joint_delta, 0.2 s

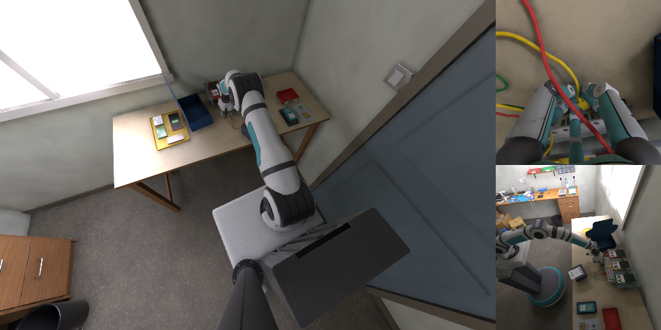R joints 6 66 63 -6 34 -8, 807 -91 875, 28 -9 -96, 95 12 27, 14, tips 0 -13 144, 9 -4 143, 13 9 145, -15 7 145, -8 -4 142. Torso joints 769. Base. Camera 0 158 1696, 41 -21 -89, -44 -90 0

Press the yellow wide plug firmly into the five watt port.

R500507484502505498486t500507496i492504495m487492492r515492492l507503496 B500500500
